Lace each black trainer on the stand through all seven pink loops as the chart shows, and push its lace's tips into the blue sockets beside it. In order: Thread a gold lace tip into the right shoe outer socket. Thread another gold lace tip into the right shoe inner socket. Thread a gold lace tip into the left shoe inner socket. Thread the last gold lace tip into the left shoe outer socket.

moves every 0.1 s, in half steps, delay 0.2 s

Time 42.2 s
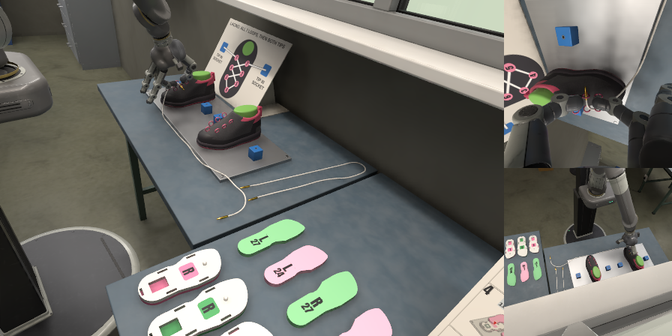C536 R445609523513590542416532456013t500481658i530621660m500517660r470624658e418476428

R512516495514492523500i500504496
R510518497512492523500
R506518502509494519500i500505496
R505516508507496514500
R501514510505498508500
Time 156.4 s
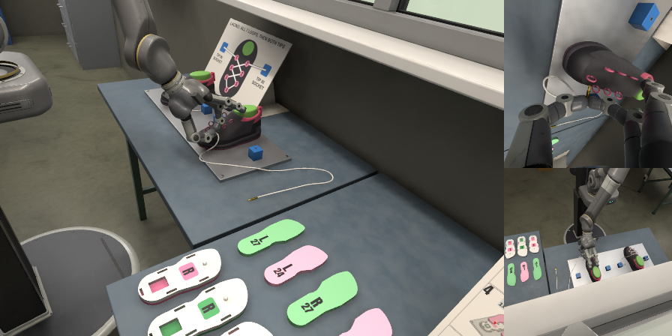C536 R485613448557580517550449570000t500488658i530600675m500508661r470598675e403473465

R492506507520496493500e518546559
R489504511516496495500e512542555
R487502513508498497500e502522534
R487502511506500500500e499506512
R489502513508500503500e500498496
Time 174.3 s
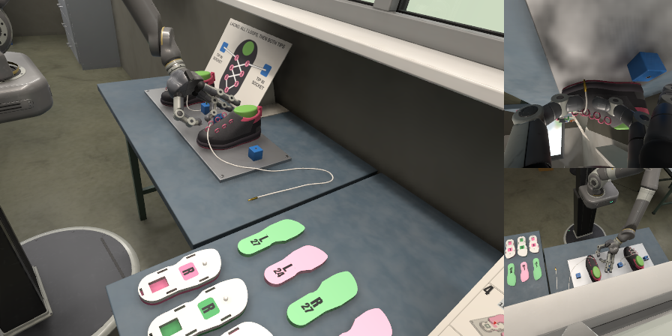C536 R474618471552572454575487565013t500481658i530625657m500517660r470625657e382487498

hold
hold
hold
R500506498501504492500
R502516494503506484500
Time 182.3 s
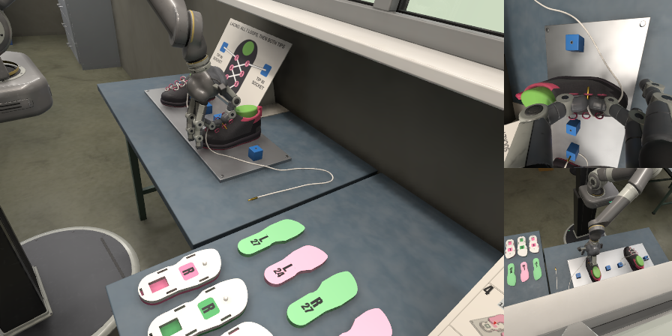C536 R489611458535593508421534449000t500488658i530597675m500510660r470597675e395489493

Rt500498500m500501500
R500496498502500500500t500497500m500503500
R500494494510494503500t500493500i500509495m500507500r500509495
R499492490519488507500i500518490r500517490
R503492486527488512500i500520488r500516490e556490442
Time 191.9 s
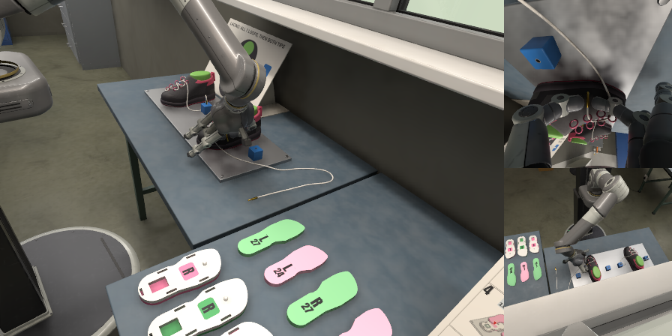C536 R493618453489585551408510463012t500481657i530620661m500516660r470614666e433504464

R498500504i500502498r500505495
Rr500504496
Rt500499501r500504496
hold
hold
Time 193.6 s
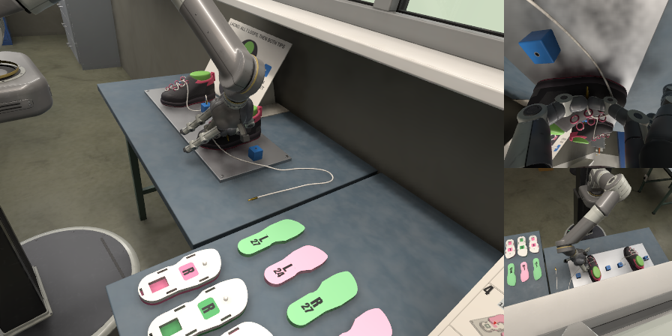C536 R492617454488585551407509464000t500486657i530623658m500508660r470619662e432504465

R508504469473488492500t500502499i500492506m500496497r500494504
R508510465465482488500i500492506m500495497r500492505e478512554
R505512464461476485500i500492505r500492505e472512560
R506510468463470483500t500503498i500492505m500494496r500492505
R502500478473454480500t500504498i500492505m500493496r500493504
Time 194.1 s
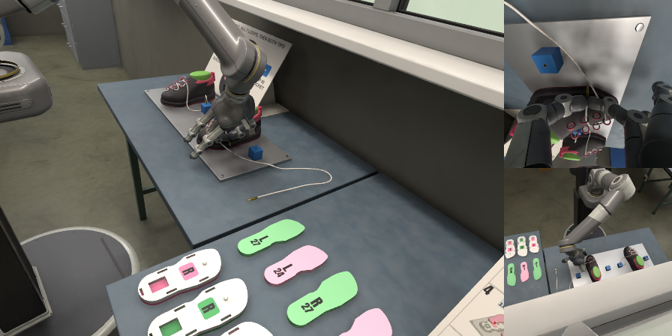C536 R494619446491595529413507451000t500486658i530611667m500508660r470609669e428505475

R497490490484438477500t500505497i500492505m500492495r500494503
R494480502496426472500i500492504m500491494
R491474509502416470500t500506496i500495502m500490493r500496502
R491470511500414470500i500497501r500496502
R491470513498414468500t500507496i500496501m500489493
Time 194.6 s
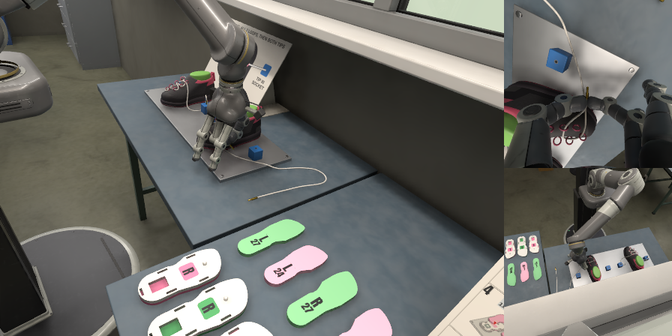C536 R494617442505599513455514412000t500486657i530599675m500508660r470599674e419493475

R491472513494416468500
R493472511492420469500e465444454
R493474513490422467500e467450452
R491476513488424467500
R491480513484428469500
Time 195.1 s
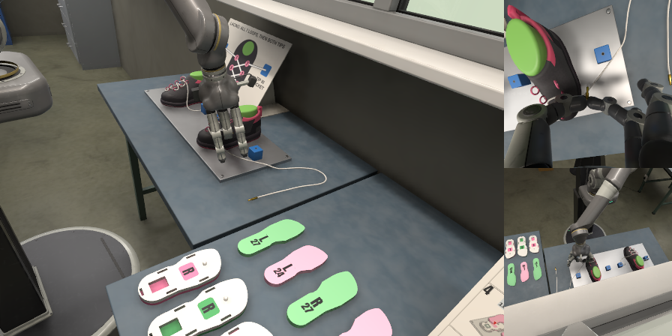C536 R493609445522596519539509408000t500486657i530594676m500508660r470596676e409476462

R495486512482432471500
R495490514482436471500
R495494512480440473500
R495494512478444473500
R497496514480448475500
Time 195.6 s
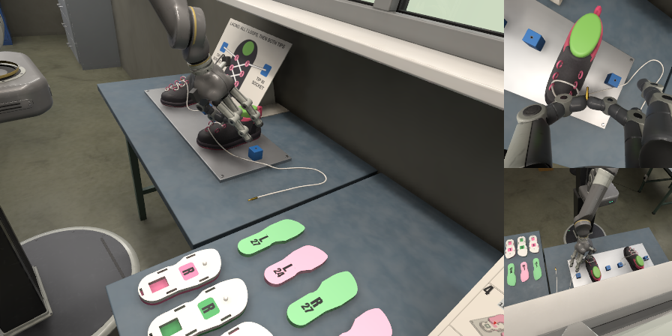C536 R491604449536590523586478454000t500486657i530594676m500508660r470596676e403467449

R497498512480452477500
R497498510480456477500
R495496510480458479500
R497496514478458479500
R501500516478458477500
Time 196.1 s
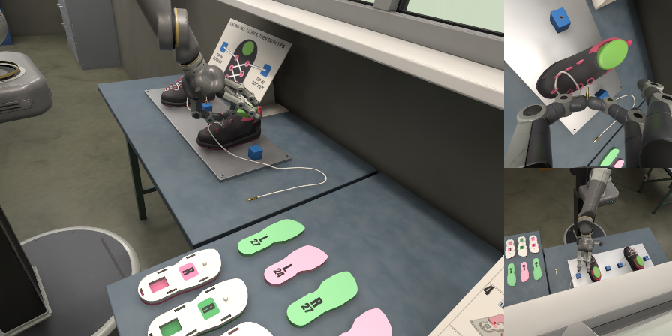C536 R490603453545586525588453503000t500486657i530594676m500508660r470596676e400464442

R503500520478458477500e496504532
R504500522478460477500e496510558
R508502531476460478500e498512560
R510504529478466479500
R507506520487480487500
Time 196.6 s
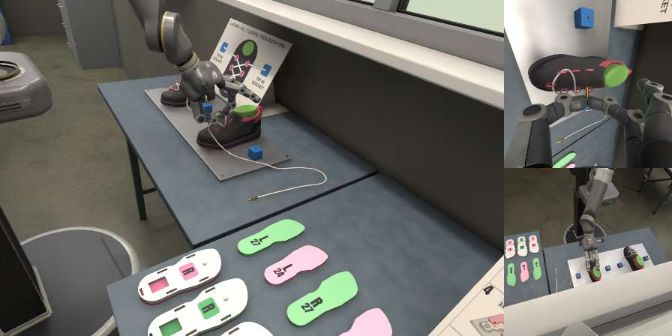C536 R491603458552581527567442546000t500486657i530594676m500508660r470596676e399466452

R503506510
Rt500506497m500491495r500498500
Rt500503498i500500501m500494497
Ri500501500m500495497r500500499
R498500500500498500500i500502500r500502499
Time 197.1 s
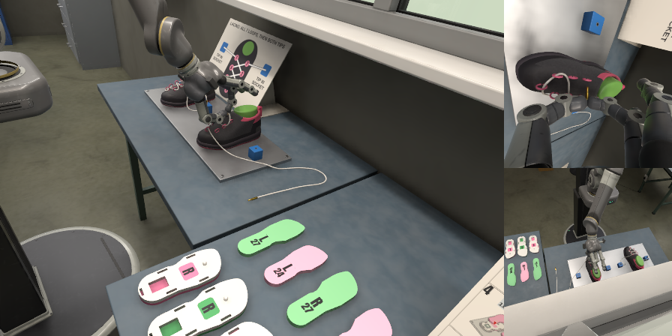C536 R493604462555579527555441559000t500487657i530594676m500508660r470594676e400468456

Ri500502499r500503499
Ri500502499
hold
R496506506496498500500
R495510512494494500500
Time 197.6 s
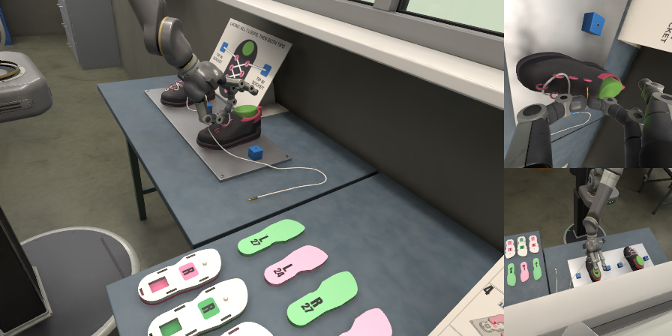C536 R492604462555579527555441560000t500487657i530597675m500508660r470597675e400468456

R493512517494496500500
R491510517
R491508515500500500500
R495506510
R498502506
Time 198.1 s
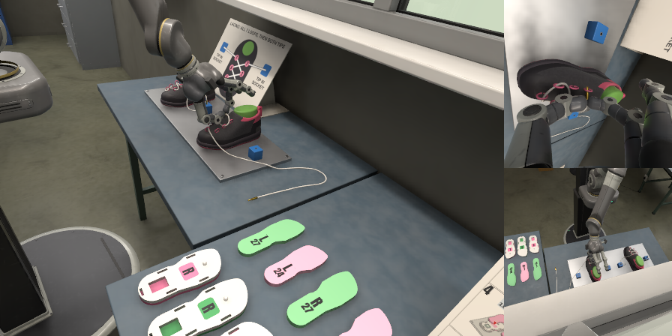C536 R490607466554580526553444563000t500487657i530597675m500508660r470597675e400469459

hold
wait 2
Rt500502499m500497498
R498498500t500501500m500499500
Rt500499500m500501500
R498498500498500500500t500497500m500503500
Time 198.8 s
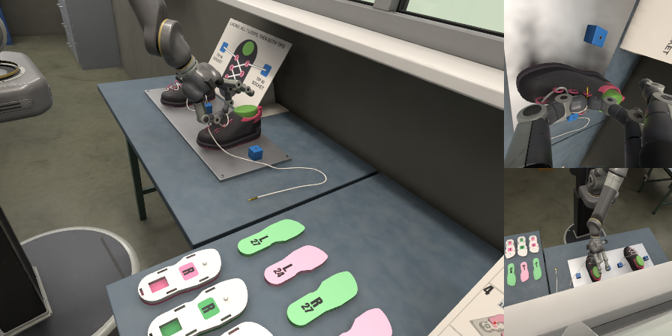C536 R490607467554580526553443563000t500486657i530597675m500508660r470597675e400469460

R498494502486502501500t500496500m500504500
R496492504476508500500t500494500i500503498m500508500r500503498
R494494506474514498500t500497500i500515492r500515492e461500547
R495496508476518496500t500498500i500517490r500520488
R497498508478522496500i500516490r500519488
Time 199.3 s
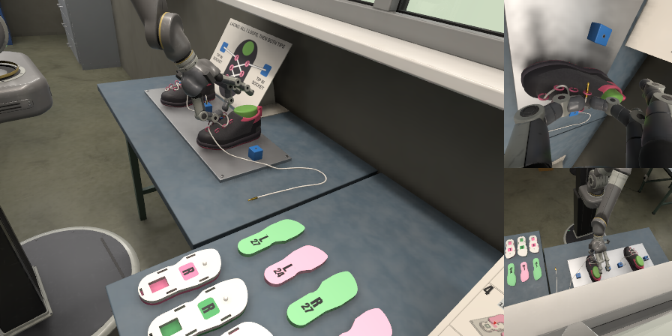C536 R489606467555583512557453567010t500482658i530601673m500515660r470601673e394468465

R495498508478524496500i500514489r500514490
R495498508479524491500i500511491r500509493
R497500508481526489500
R497500512479528487500i500504497r500502498
R497506512475532484500e451576596
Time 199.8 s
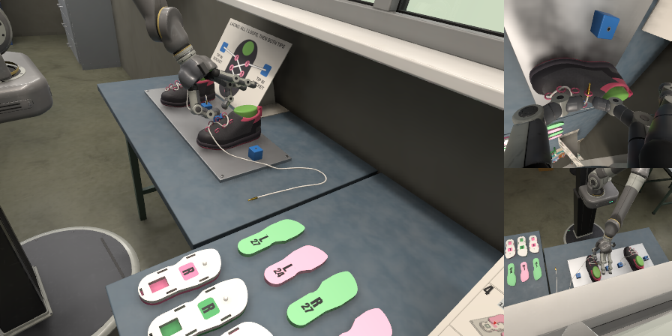C536 R488606469559579484569461561012t500481657i530622658m500517660r470623658e381477488

R497512514470536478500e461590593
R501518516466536470500r500503498e470606590
R503524516464534469500e488618581
R503526510468526472500r500502498e504602558
R504522502476518478500e515576535
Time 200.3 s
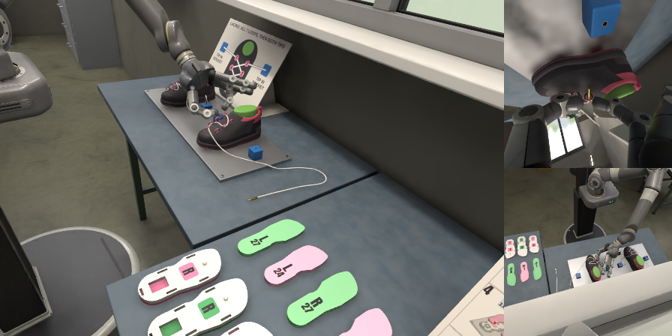C536 R487609471562556445578460547013t500481657i530625657m500517660r470624658e373502511

R508514495487508487500e517546517
R508508495494502494500e516514503
hold
R502500498
hold
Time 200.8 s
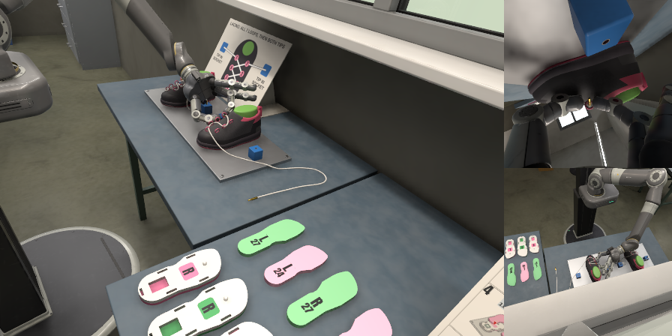C536 R489612471562542434578456546012t500481657i530625657m500517660r470625657e377512515

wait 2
R504500500t500501500m500499500
R506500502t500505500m500495500e513490491
Re517486489
Rm500495500
R502500498t500503501m500495501
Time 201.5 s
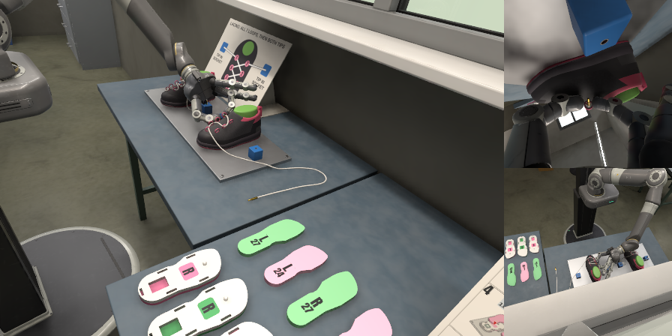C536 R489612471563542434577456546008t500483657i530625657m500514660r470625657e379510514

R500502500t500503501
R498502502502500502500t500503500m500496500
R496504504t500504500m500497500
R491508511503498508500t500501499m500497499r500499501
R487512517505496516500t500503497i500496504m500493496r500495505
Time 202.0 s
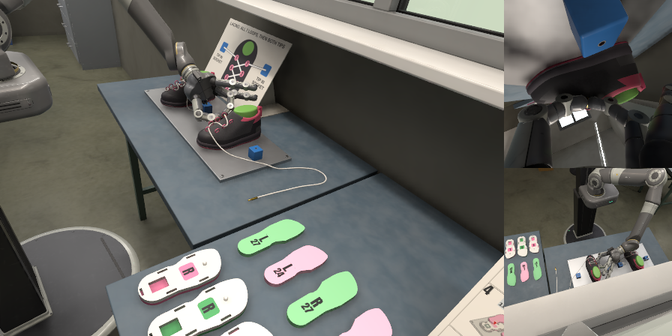C536 R489612471562543434578457545000t500487658i530625657m500509660r470625657e380509514

R487516519504492530500t500505496i500493506m500489493r500493506
R489522519501490544500i500493506m500488492r500493506
R491526519499490546500t500507496i500492506r500492506e579450432
R495526514497490544500i500492506r500492506e580466434
R499522510499492536500i500492506r500492506e566482445
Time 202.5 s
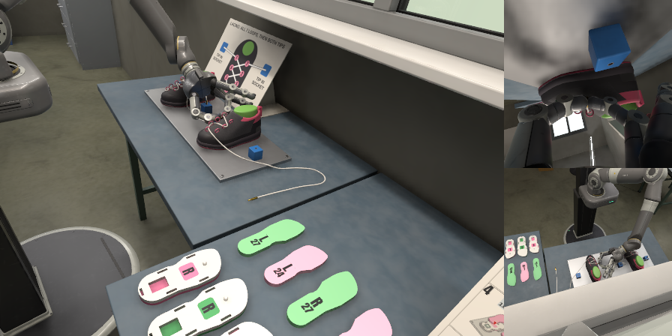C536 R486617476553559439583478550000t500487658i530618663m500509661r470618663e392498502

R498518506500496524500i500492505r500492505e553492458
R498508502499498512500i500492505r500492505e530496476
R500502500500500504500
Rt500506497i500493504m500489494r500493504
Rt500504498i500494503m500493496
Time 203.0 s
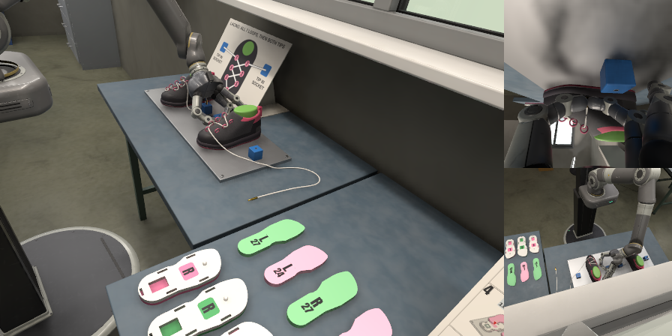C536 R485622478541569440583499555000t500487658i530606671m500509661r470606671e403495493

Rt500503498m500494496
Ri500497501
R500500500t500502499i500501500m500497498r500500499
Rt500501500i500502499m500500501r500501499
R498500502t500498500m500502500
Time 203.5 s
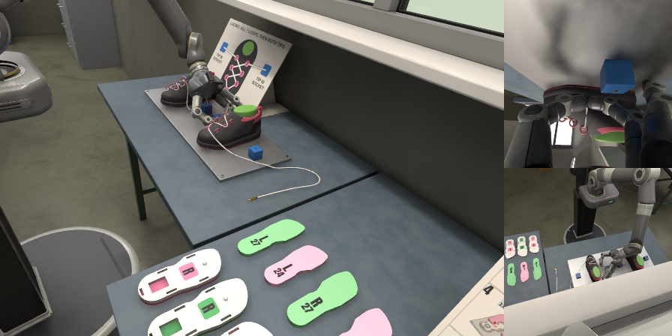C536 R485622478540569440584499555000t500487658i530599674m500509661r470600674e403495493

Rt500497500m500503500
R502498500502500500500t500493500i500512493m500508499r500511493
R508498493504502502500i500516490r500516490
R511498485504506502500t500496500i500516489r500516489
R515498483502510500500i500511491r500513491
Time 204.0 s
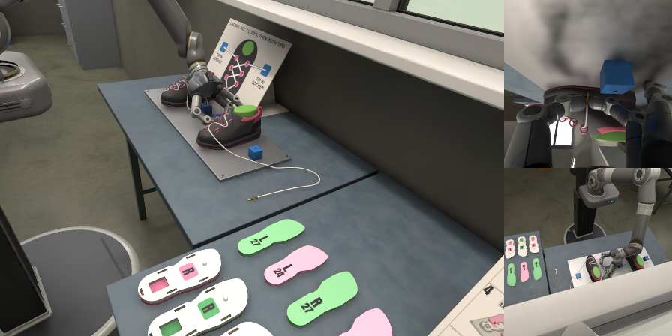C536 R485622478540570441584498555007t500483658i530607670m500514660r470606671e404495492

R513498485498510500500i500509493r500509493e523506486
R507500489496506500500i500506495r500506495e521508486
R504500494496504500500i500504497e514508493
Rr500503497
Ri500501499r500505496
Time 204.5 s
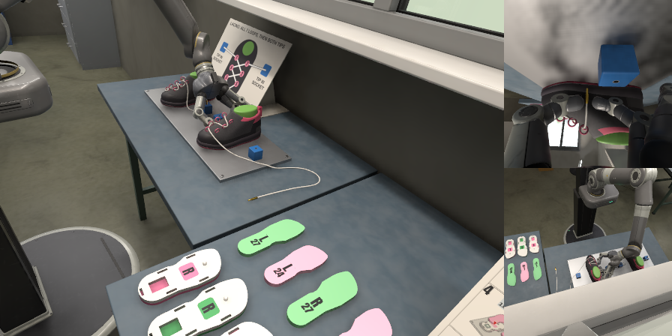C536 R488622475535570438587499549013t500481658i530623658m500517660r470621660e409496489

hold
Rr500503497
R502502496t500505500m500495500
R502504496
R502504496m500495500
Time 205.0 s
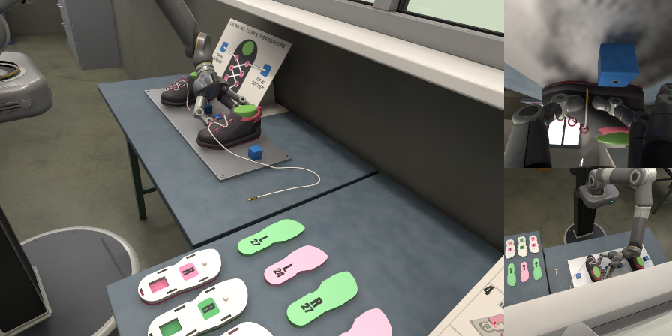C536 R488621475535569437588499548013t500481658i530622659m500517660r470625657e409496489

Rt500503501m500495500
R502502498t500503501m500495500
Rm500495500
Rt500503501
Rt500500499m500497498
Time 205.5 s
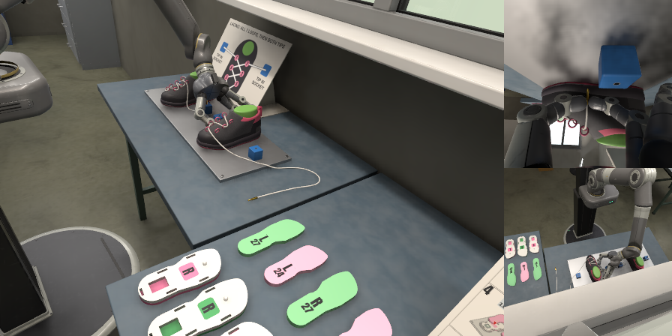C536 R488622475535569437588500548000t500487657i530622659m500509660r470625657e409497489

R502500498t500503498i500499500m500492495r500495505
R500498500t500506496i500495504m500487492r500493506
R498492506506498504500t500507496i500492506m500487491r500493506
R495486510515494507500i500493505m500488492r500492506
R493486509525492514500t500506497i500496503m500489493r500492506
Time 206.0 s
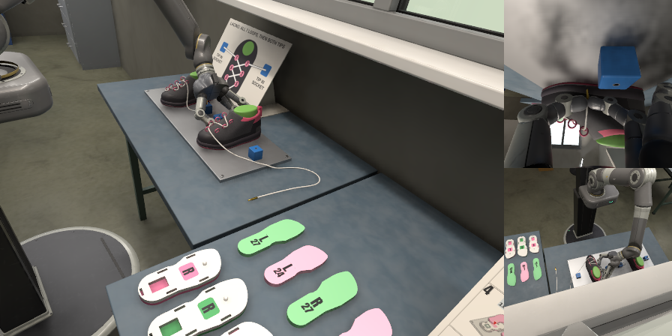C536 R487622475535570437588500548000t500487658i530616664m500509661r470620661e409495488

R491486509540490521500t500505497i500499501m500490494r500492506
R492486505546490523500t500506497m500489493r500492505e513436403
R494488502544490521500t500507496m500488492r500492505e512450409
R494490504541490519500m500486492r500492505
R496492502537492515500t500508495i500499500m500486491r500492504
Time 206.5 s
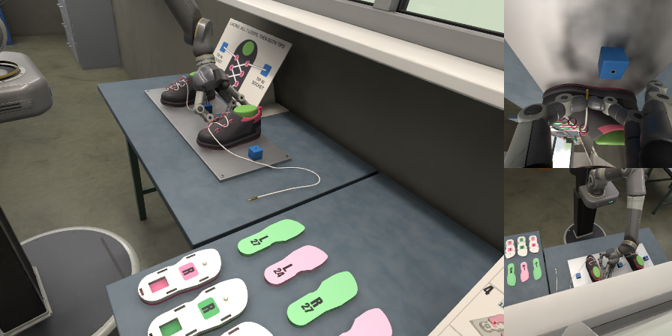C536 R485619477526590465583497555000t500487658i530608670m500509661r470608670e412481467

R498492500531494512500
R496494504527494512500r500496502
R496496504525494510500i500495503r500495502
R498496500525494510500i500493504
R496496500525494510500
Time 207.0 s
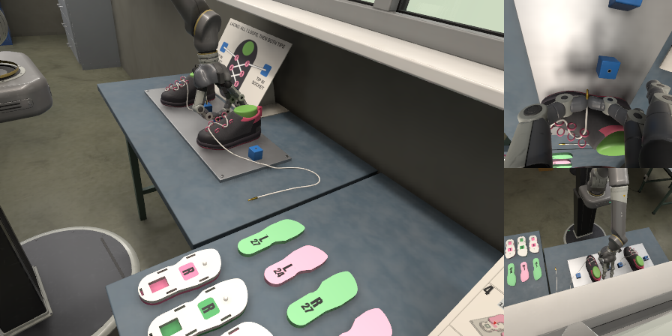C536 R484617479516599494579491560000t500487658i530607670m500509661r470599674e416476446

R496494502525494510500
R494494504527494510500i500497501
R496496504527494510500e526536388
R493494511527494510500
R482486525531494510500i500497501
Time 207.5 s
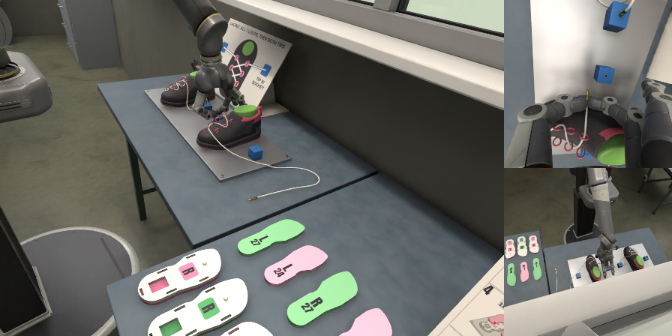C536 R482615480507598517577483562000t500487658i530599675m500509661r470595676e423481419

R471480540529496512500e521558396
R466476553523498512500e517552427
R462476561519500511500e515544453
R458478563517500509500e515542463
R458476561515500509500t500508496i500498501m500487492e518544469
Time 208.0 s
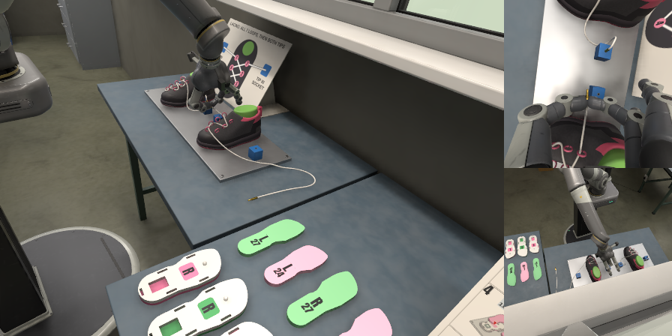C536 R475610491497592540576477560000t500487658i530596676m500509661r470595676e427494397

R460476561515500511500t500505497m500490494r500499501e520550473
R458476563517498511500t500504498m500493496e522554474
R458476561517498509500r500499500e523556478
R458476559515500509500e523560482
R458476561515500509500e523562486
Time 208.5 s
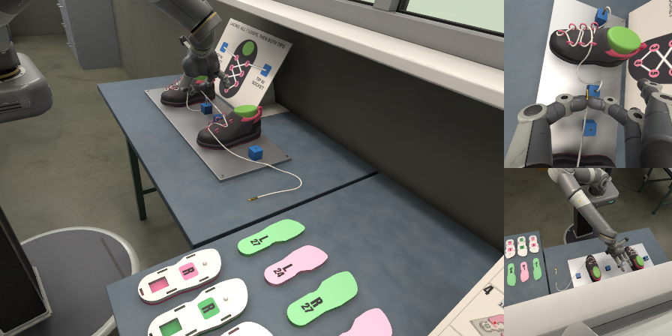C536 R463603509489584552578475557000t500487658i530594676m500509661r470594677e433506390

R460476563517500509500e526568494
R460476561515500511500e524564496
R460478559515500509500r500501500e521548509
R462478555513498507500e515524517
R471484538506498500500
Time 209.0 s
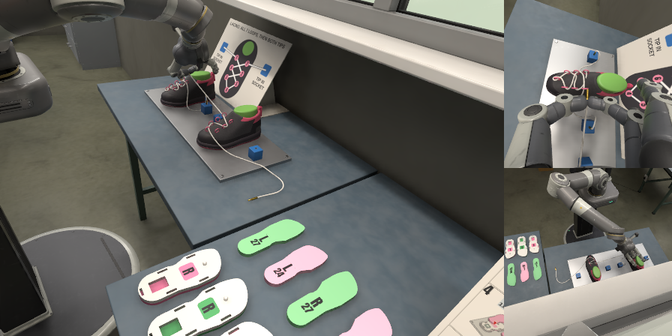C536 R452596526482575563581475554000t500487658i530594677m500509661r470594676e439522390

R494496502491498487500
R514508467476494476500
R532518438463492465500m500492495
R542526421455492459500t500505497i500501500m500491494
R546528417451490457500t500506497m500489494e456390557
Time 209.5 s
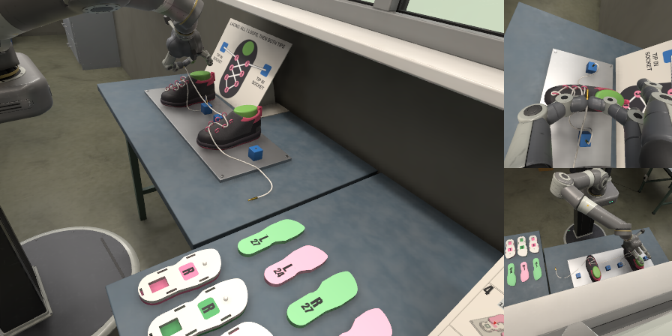C536 R450595527488582556575470559000t500487658i530594677m500509661r470595676e436508397

R548530414447488458500t500507496m500488492e457400571
R548530414445490460500m500487492
R548528418445490462500t500508495i500499500m500486491e465434593
R549528426447490464500
R552528446452490467500t500509495
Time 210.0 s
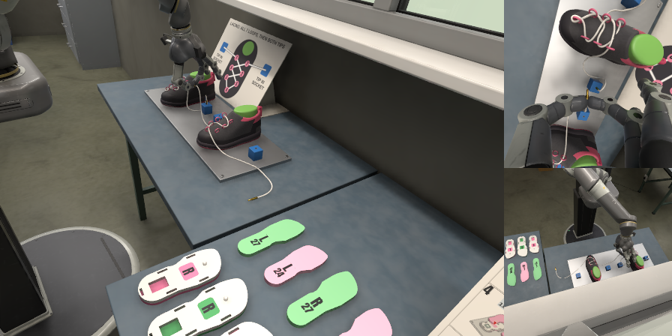C536 R464604503521597513557477579000t500487658i530595676m500509661r470595676e426484415

R560528474460492475500
R562528498469496480500
R553528510477498486500
R539524511485498491500
R522516504492498495500
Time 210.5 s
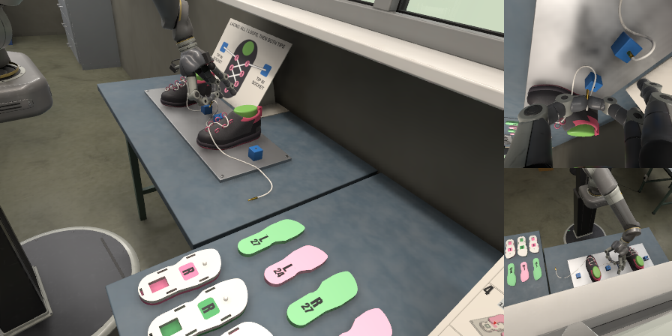C536 R480612493543588480548496588000t500487658i530594677m500509661r470595676e430488436

R510510501
Rt500506496m500488492r500499500
Rt500504498i500499500m500492495
hold
Ri500501500
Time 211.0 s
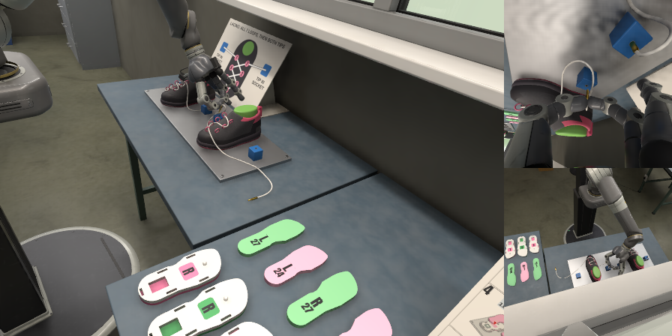C536 R484615494546585476547499588000t500487658i530594677m500509661r470594676e432491439

R500502498i500501500r500501500
R500506498
R502508498
R504510498
R506512496
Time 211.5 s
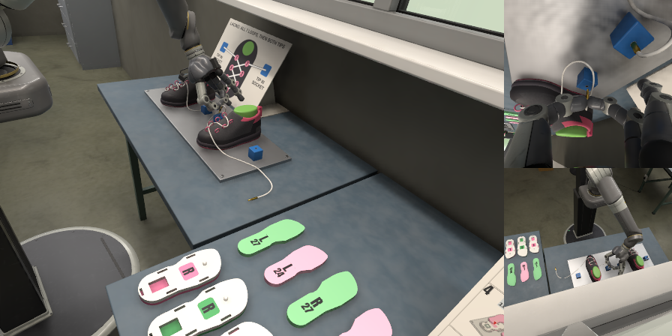C536 R484616494546585476547499588000t500487658i530595676m500509661r470595676e432492439

R508510495
R508506495
R504504498e506508496
R498506500498500496500e504508504
R494506502493500488500
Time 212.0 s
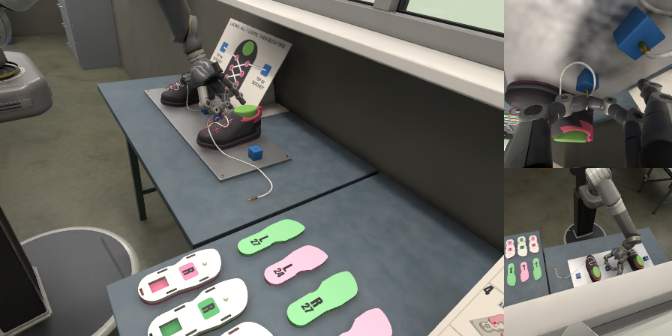C536 R486618493546585476547499588000t500487658i530595676m500508661r470595676e434494438

R490506507488500479500t500505497
R488506507484500469500m500491495
R488504507484500469500t500506496m500489494
R491502509489500481500t500507496m500488493
R492500507t500508495m500487492
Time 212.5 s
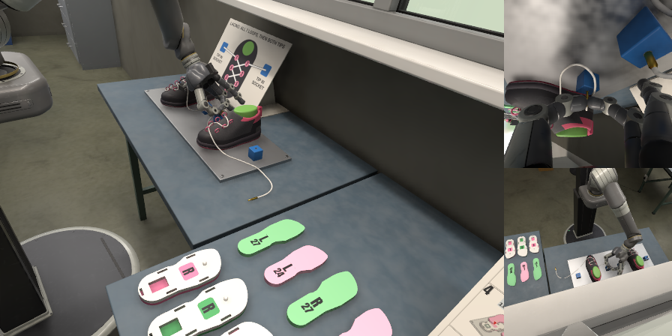C536 R485619493561573468547499588000t500487658i530594676m500508661r470595676e432495452

Rt500509495m500486491
Rt500508495m500487492
Rt500506496i500499500m500491494r500499500
Rt500504497m500493495
Rt500506496i500501500m500491494r500501500
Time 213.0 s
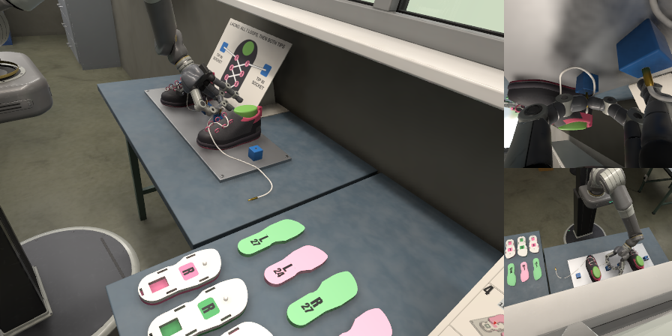C536 R484619494565568466547500588000t500487658i530594677m500508661r470595676e431496455

Rm500490494r500501500
R500502500
hold
R500502500i500499500
R500504500
